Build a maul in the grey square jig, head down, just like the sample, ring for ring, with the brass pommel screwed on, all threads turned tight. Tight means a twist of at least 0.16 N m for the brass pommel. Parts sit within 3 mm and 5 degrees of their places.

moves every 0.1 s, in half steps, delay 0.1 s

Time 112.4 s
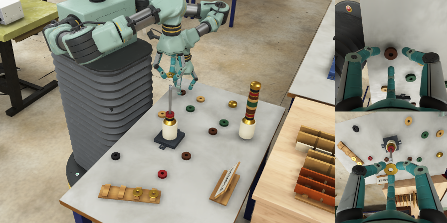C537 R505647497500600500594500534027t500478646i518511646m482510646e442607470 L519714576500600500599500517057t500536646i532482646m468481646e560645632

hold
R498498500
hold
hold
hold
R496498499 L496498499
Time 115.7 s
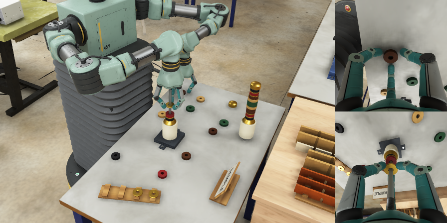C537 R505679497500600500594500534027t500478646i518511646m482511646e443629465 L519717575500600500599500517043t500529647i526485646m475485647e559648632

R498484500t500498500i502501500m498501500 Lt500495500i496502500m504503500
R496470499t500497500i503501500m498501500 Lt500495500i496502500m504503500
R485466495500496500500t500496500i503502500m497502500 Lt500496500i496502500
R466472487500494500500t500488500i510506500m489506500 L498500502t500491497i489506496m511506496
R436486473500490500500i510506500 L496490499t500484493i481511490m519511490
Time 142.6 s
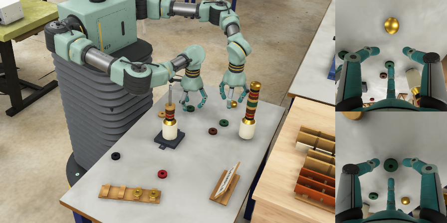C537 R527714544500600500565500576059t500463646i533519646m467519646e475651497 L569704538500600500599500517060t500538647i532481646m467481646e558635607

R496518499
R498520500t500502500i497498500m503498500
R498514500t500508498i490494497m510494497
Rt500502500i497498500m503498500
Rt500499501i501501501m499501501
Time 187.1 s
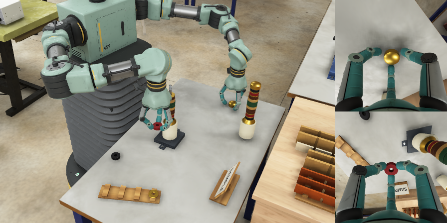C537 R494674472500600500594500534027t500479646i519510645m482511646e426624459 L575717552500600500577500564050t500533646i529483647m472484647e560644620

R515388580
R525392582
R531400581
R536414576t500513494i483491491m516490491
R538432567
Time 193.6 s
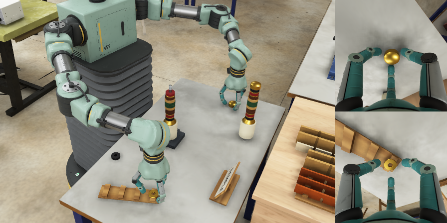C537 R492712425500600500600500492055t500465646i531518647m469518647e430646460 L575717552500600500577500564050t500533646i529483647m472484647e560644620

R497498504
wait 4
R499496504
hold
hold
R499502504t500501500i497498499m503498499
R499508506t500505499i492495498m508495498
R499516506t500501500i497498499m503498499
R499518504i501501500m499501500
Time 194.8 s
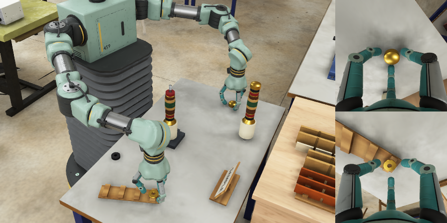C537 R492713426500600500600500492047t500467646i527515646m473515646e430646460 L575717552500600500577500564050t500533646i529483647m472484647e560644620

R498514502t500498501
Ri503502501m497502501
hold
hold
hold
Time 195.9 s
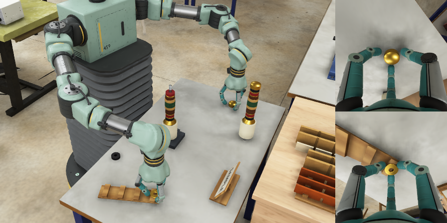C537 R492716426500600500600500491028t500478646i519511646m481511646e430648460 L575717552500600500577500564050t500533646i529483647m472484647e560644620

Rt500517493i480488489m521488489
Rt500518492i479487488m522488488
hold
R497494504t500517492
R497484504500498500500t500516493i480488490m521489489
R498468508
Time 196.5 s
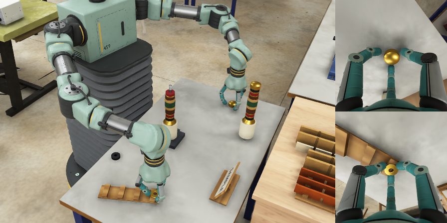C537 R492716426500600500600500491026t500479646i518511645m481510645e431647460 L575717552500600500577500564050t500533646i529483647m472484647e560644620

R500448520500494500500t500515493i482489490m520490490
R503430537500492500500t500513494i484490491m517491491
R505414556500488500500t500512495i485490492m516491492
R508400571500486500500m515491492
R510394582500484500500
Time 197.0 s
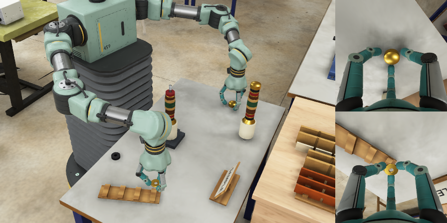C537 R493703432500600499600500497027t500479646i519511646m481510646e427639458 L575717552500600500577500564050t500533646i529483647m472484647e560644620

R512392586500482500500t500511495i486491493m515492493
R513396590502482500500
R512398592502482500500i487492493m514493493
R514400594502484500500
R514400594500484500500
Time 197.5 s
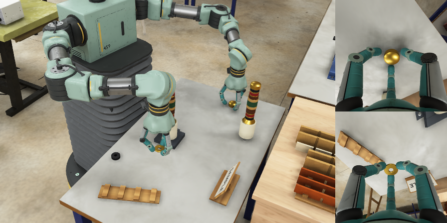C537 R497681451500600500600500510027t500479646i519510646m481510646e426627459 L575717552500600500577500564050t500533646i529483647m472484647e560644620

R514404596500484500500
R513406600502484500500
R512410602502484500500
R514412605502484500500
R516416607500482500500
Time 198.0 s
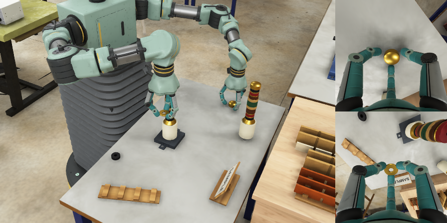C537 R500661472500600500598500521027t500479646i519511646m481510646e432614463 L575717552500600500577500564050t500533646i529483647m472484647e560644620

R515422609500482500500
R514436603500484500500t500512495i486491493m514492493
R510450592502488500500
R508472565502492500500
R504490542
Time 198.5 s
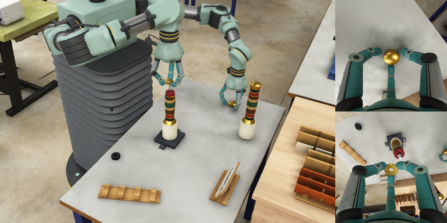C537 R504647493500600500595500532027t500479646i519510646m481510646e440606470 L575717552500600500577500564050t500533646i529483647m472484647e559644620

R500500520500496500500
R498502508
hold
hold
hold
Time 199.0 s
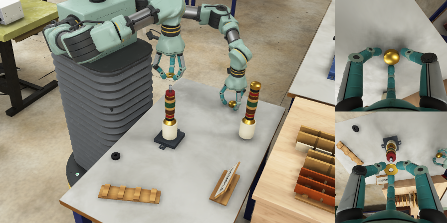C537 R504647497500600500594500534027t500479646i519510646m481510646e441606470 L575717552500600500577500564050t500533646i529483647m472484647e559644620

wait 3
R496498499
hold
R496498499
hold
hold
R498512500
R498526500t500511495i487491493m513492494
R498538500
R498538500
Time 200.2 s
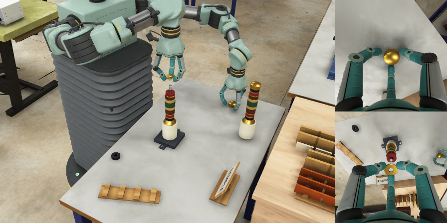C537 R504650496500600500594500534027t500479646i519510646m481510646e441609469 L575717552500600500577500564050t500533646i529483647m472484647e560644620

R498532502
R498526502
R498522502
R498522502
R498526502
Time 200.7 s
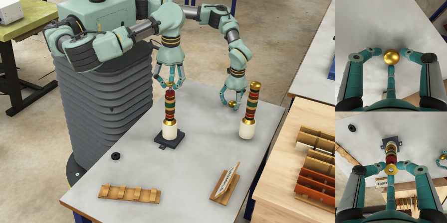C537 R504657497500600500594500534027t500479646i519510646m481510646e442613468 L575717552500600500577500564050t500533646i529483647m472484647e560644620

R498532502
R496526501
hold
hold
R498498500
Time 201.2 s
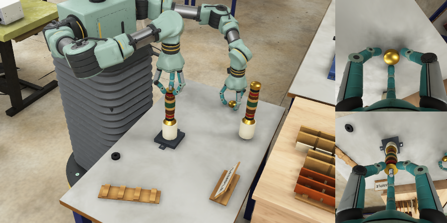C537 R504662497500600500594500534027t500479646i519510646m481510646e442617467 L575717552500600500577500564050t500533646i529483647m472484647e560644620

hold
Rt500509496i490493495m510494495
R498498502500502500500t500503499i497498499m504498499
R498494502t500499500i501500500m499500500
R498480502t500498500i502501500m498501500
R494464499t500497500i503501500m497502500
R483452495500498500500t500496500i503502500m497502500
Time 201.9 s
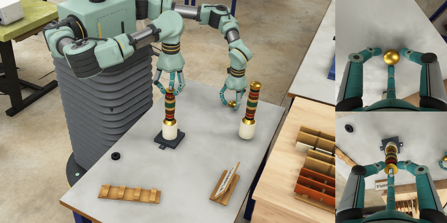C537 R505661496500600500594500534031t500476646i521511646m479511646e442615467 L575717552500600500577500564050t500533646i529483647m472484647e560644620

R466452485t500489500i509506500m491506500
R440470472
R419494457i507504500
R402528450m496502500
R396554447i502501500
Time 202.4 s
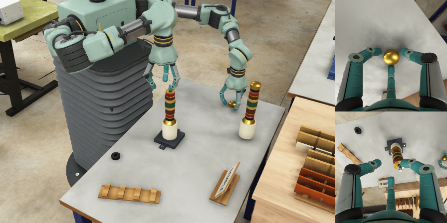C537 R495655491500600500594500534052t500465646i530517646m471517646e429613462 L575717552500600500577500564050t500533646i529483647m472484647e560644620

R400576450
R407590453
R414600459
R420606462
R425608465
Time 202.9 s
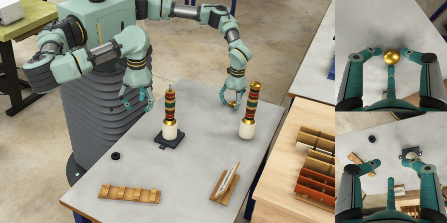C537 R475673481500600500594500534055t500465646i531518646m469517646e408627455 L575717552500600500577500564050t500533646i529483647m472484647e559644620

R429612466
R435616469
R438618472
R446614475
R453606479
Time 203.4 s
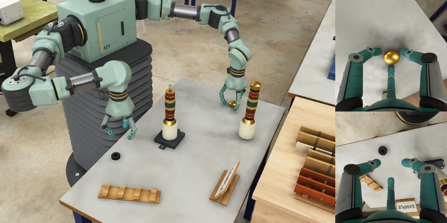C537 R460698474500600500594500534055t500465646i531518646m469517646e391641454 L575717552500600500577500564050t500533646i529483647m472484647e560644620

R466584485
R479560492
R491532496
hold
hold
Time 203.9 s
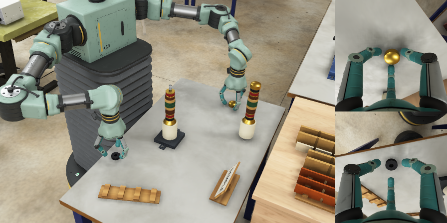C537 R455713471500600500594500534055t500465646i531518646m469517646e386647455 L574717552500600500577500564050t500533646i529483647m472484647e559644619

hold
hold
hold
R499496504
R501496504
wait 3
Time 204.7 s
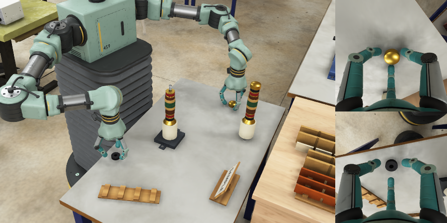C537 R455713471500600500594500534055t500465646i531518646m469517646e387647455 L575717552500600500577500564050t500533646i529483647m472484647e559644619

R500504502t500503500i497498500m503499500
R502510502t500504500i496498500m504498500
R502516502
R502518502
R500514502t500510497i487493496m513493496
Rt500503499i496497499m504498499
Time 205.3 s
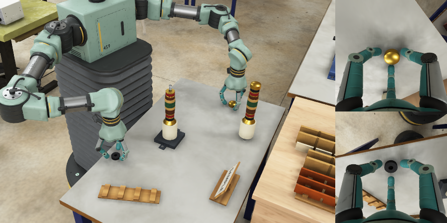C537 R455716471500600500594500534046t500469646i527516646m473515646e387649455 L575717552500600500577500564050t500533646i529483647m472484647e559644619

Rt500510497i488493495m512493495
Rt500496502i505503502m495503502
hold
Rt500493502i508505503m492504503
Rt500502501i499499502m501499502
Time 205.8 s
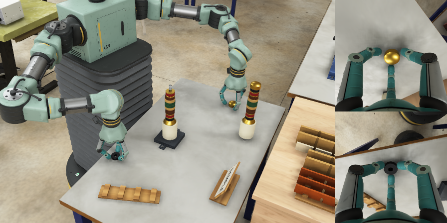C537 R455717471500600500594500534040t500472646i524514646m476514646e387649455 L575717552500600500577500564050t500533646i529483647m472484647e560644619

R498500502
Ri496497500m504498500
R496502501t500505500i495497500m505497500
Rt500504499i494497498m506497498
Rt500512496i484491493m516491493
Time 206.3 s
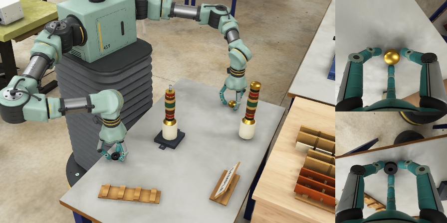C537 R455717471500600500594500534033t500476647i521512647m479512647e387649456 L575717552500600500577500564050t500533646i529483647m472484647e560644619

R498498502t500514494i481489490m519489490
R500482502i483490492m517490492
R505462505i484491492m515491492
R518432512t500511495i485492493m514492493
R533408521i485493493
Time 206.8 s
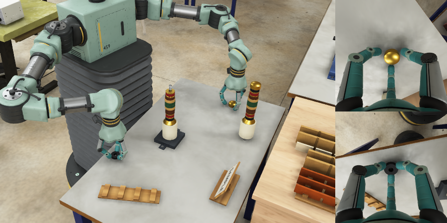C537 R455714471500600500594500534027t500478646i519510646m482510646e388647455 L574717552500600500577500564050t500533646i529483647m472484647e559644619

R550392528i486493494m513492494
R559388534t500510496
R568388536
R570390538 L500498502
R572390541i487493494m513492494
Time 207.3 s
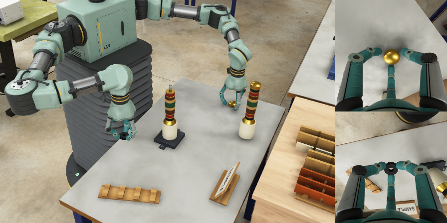C537 R467692477500600500594500534027t500478646i519510646m482510646e403637454 L575717552500600500577500564050t500533646i529483647m472484647e559644619

R573392541m512492494
R573394543t500509496
R575394541m512493494
R575394543
R577396542
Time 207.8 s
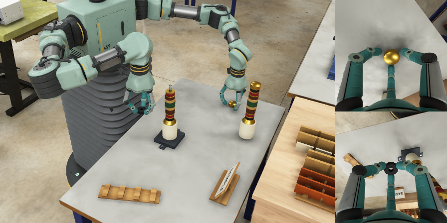C537 R483670486500600500594500534027t500478646i519510646m481510646e422622458 L575717552500600500577500564050t500533646i529483647m472484647e559644620

R577398544
R577402544
R570412540
R559428534
R540456522
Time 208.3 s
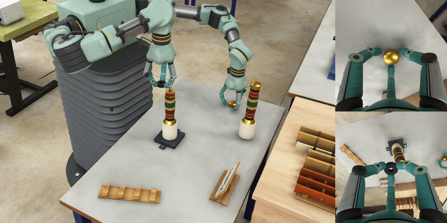C537 R500649494499600500594500534027t500478646i519510646m482510646e439607468 L575717552500600500577500564050t500533646i529483647m472484647e560644620

R524478513
R509494506
R502498502
hold
hold
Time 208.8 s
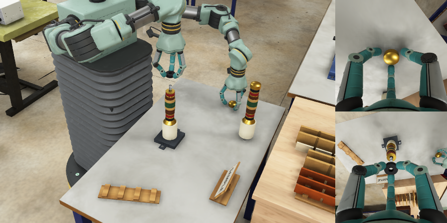C537 R505645497500600500594500534027t500478646i519510646m482510646e442605471 L575717552500600500577500564050t500533646i529483647m472484647e559644620

hold
hold
R496500499
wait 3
R498510502m512492494
R498524502
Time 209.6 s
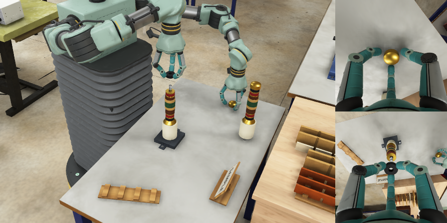C537 R504646497500600500594500534027t500478646i519510646m481510646e442606471 L575717552500600500577500564050t500533646i529483647m472484647e560644620

R498536502
R498538502
R498534502
R498528502
R496522501
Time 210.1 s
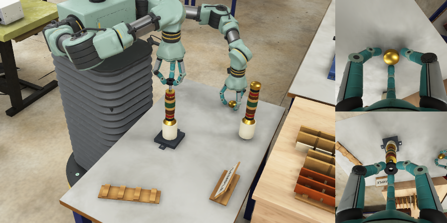C537 R505654497500600500594500534027t500478646i519510646m481510646e442611469 L575717552500600500577500564050t500533646i529483647m472484647e560644620

R496520499
R498524500
R498528500
R498524502
hold
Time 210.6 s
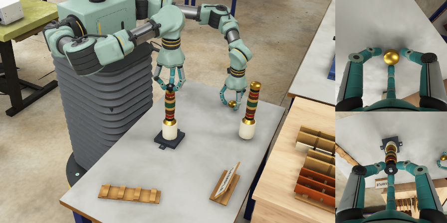C537 R505660497500600500594500534027t500478646i519510646m481510646e442616468 L575717552500600500577500564050t500533646i529483647m472484647e560644620

hold
hold
Rt500507497i490494495m509494495 Lt500496500i495503499m504502500
R498494502t500503499i497498499m503498499 Lm505503500
R498484500t500499500i501500500m499500500 Lt500496501i495503500
R494472499t500498500i502501500m498501500 Lt500496500i496503500m505503500
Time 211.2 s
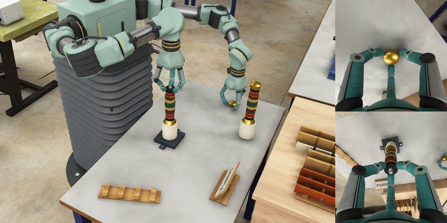C537 R505659497500600500594500534029t500477646i520511646m480511646e442616468 L575717552500600500577500564041t500529646i524486646m476486647e560644620

R482468497t500497500i503502500m497502500 Lt500495500i496502500
R467470491t500496500i503502500m497502500 Lt500496499i496502499m504502499
R436474481t500488500i510507500m489507500 Lt500490497i488507495m512507495
R406476471t500486500i513508500m486509500 L496494499t500488496i485509493m515509493
R379476464t500488500m488507500 L496484499500498500500t500490496i487508494m513507494
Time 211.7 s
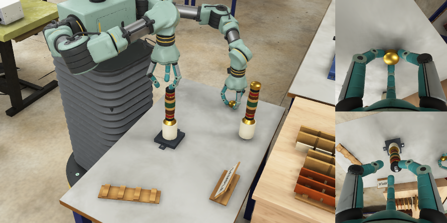C537 R496654494500600500594500534051t500466646i528516647m471516647e434612465 L575717552500600500577500564032t500525646i521488646m480489646e560644620

R367478462m494504500 L491468496500496500500t500492497i489507495m511506495
R365480461 L478450486498490500500t500493497i491506496m509505496
R372480465 L461434472498484500500t500494497i492505496m508504496
R394482471 L441420456500478498500t500493497i491506496m509505496
R421486478 L427410445500474500500t500492497i490506496m510505496
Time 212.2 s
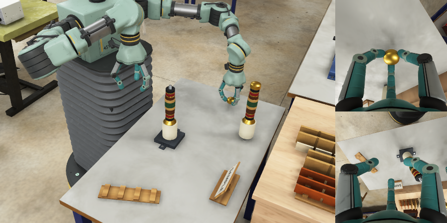C537 R469650486501600500594499534065t500460646i535520647m465520647e408612458 L569707548500600500571500570033t500525646i521488646m480489646e560640618

R454490487 L421406437500472500500t500489496i487508494m513507494
L419406437500470500500t500488495i485509493m515508493
L417408437500470500500
R499498504 L415408436500470500500m514508493
R499498504 L413406436500470500500
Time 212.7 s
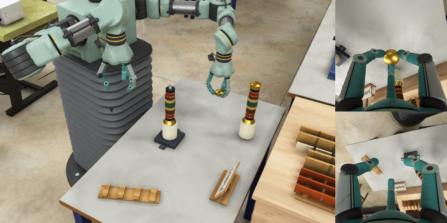C537 R464649484500600500594500534065t500460646i535520647m465520647e402612457 L552688534501600500554500584032t500525646i521488646m480489646e557630605

L413408436500470502500
L413408434500470502500
L413410434500470500500
L413408434500470500500
L413410436500470500500
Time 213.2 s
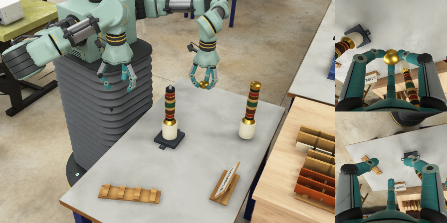C537 R463649484500600500594500534065t500460646i535520647m465520647e403612457 L534669520501600500534500594032t500525646i521488646m480489646e549619588

L413410436500470500500
L413412436500470500500
L411412434500470500500
L413416434498470500500
L418426441498472500500
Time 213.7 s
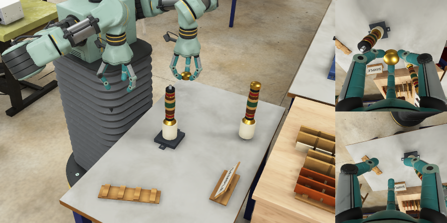C537 R463649484500600500594500534065t500460646i535520647m465520647e403612457 L515651505500600501512499599032t500525646i521488646m480489646e533606571

L428438449498476500500
L450460466500484500500
L469482480498490500500
L485496493
hold
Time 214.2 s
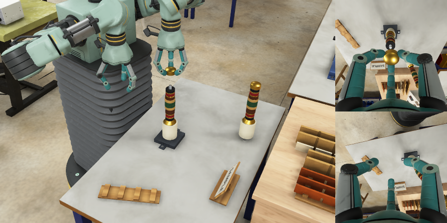C537 R463649484500600500594500534065t500460646i535520647m465520647e403612457 L505643497501600500500500600032t500525646i521488646m480489646e522601563

hold
hold
hold
Lt500489496i486510493m514507493
hold
R501496504 L501498506
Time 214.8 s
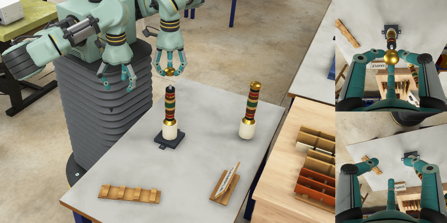C537 R463649484500600500594500534065t500460646i535520647m465520647e403612457 L504643496501600500500500600032t500525646i521488646m480489646e522601563

hold
L501498506
hold
hold
L501512504
L501526504
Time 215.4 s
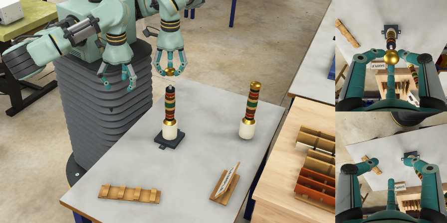C537 R464649484500600500594500534065t500460646i535520647m465520647e403611457 L504643497501600500500500600032t500525646i521489646m481489646e523602563

L501542504
L502544502
L501538504
L499528504
L499518504i486509493m513507494
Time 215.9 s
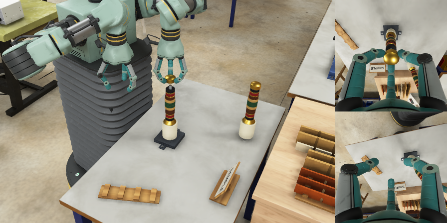C537 R464649484500600500594500534065t500460646i535520647m465520647e403611457 L505652497501600500500500600032t500525646i521489646m481489646e526608563

L499512504
L499510504
L499508504
hold
hold
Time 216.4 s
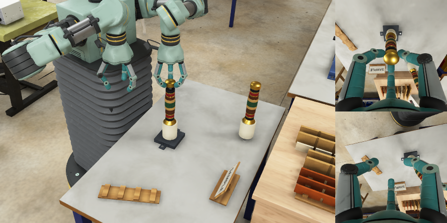C537 R464649484500600500594500534065t500460646i535520647m465520647e403611457 L505655497501600500500500600032t500525646i521489646m481489646e527610562

hold
hold
L499498504t500491497i488507495m510506496
L499498504500502502500t500492497i490506495m508505497
L499500504500522502500t500493497i491505496m507504497
L499500504500556500500t500494498i493505497m506504498
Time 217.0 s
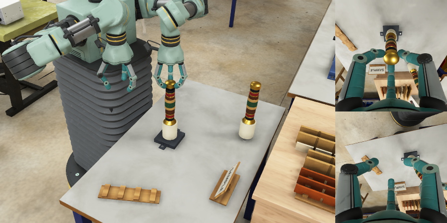C537 R464649484500600500594500534065t500460646i535520647m465520647e403611457 L505656497500600500503500600032t500525646i521488646m480489646e527610562

L499498504500586500500t500495498i494505497m506503497
L499500504500604500500
L499500504500608500500i495505497
L501498504500608500500i494506497
L501498504500608500500t500493498i492507497m509504497
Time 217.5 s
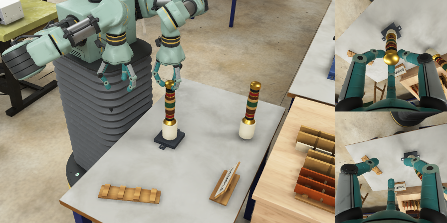C537 R464649484500600500594500534065t500460646i535520647m465520647e403611457 L505656497500600500567500574033t500525646i521487646m479489646e526607563

L501498504500610500500t500491497i490508495m511505496
L499498504500610500500
L499498504500610500500t500492497
L499498504500608500500t500494498i492508496m509504497
L499498504500608500500
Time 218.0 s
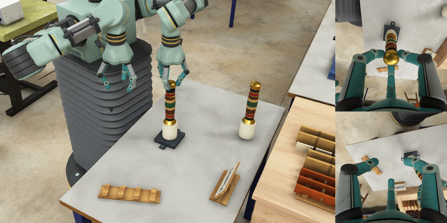C537 R464649484500600500594500534065t500460646i535520647m465520647e403611457 L505656497500600500600500503032t500525646i521488646m479488646e526604564

L501500504498608500500i493507497
L501500504498610500500m508503497
L502498502500610500500t500494498
L500498502500610500500t500495498i494506497m507503498
L500498502500608500500
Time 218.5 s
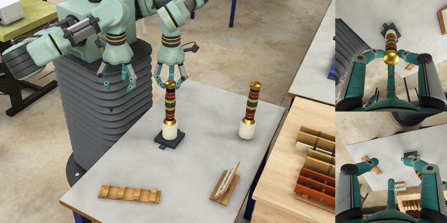C537 R464649484500600500594500534065t500460646i535520647m465520647e403611457 L505656497500600500571500430033t500525646i521488646m480488646e525602564

L499500504500608500500
L499498504500608500500
L499498504500610500500
L500498502498610500500m508503497
L500498502498610500500
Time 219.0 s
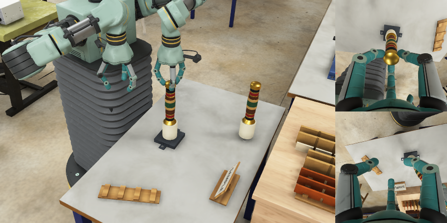C537 R464649484500600500594500534065t500460646i535520647m465520647e403611457 L505656497500600500499500400033t500525646i521488646m480488646e524600565

L499498504500608500500
L499498504500608500500t500494498i493507497
L500498502500608500500
L500498502500610500500
L500498502500610500500
